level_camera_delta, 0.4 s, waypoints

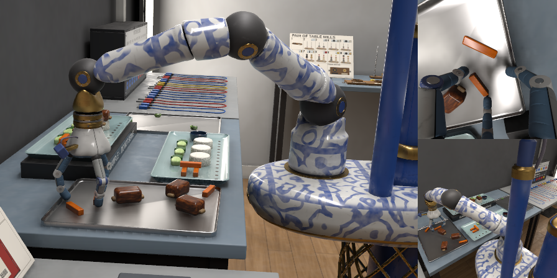R -238 429 1125, 0 100 -2, -59 1 81, 76, tips 0 -46 147, 39 23 147, -40 23 147. Base. Camera 450, 1 26 97, 100 -5 0

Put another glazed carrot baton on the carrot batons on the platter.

R500501500500500500483t500511500i491495500m509494500 B500500500
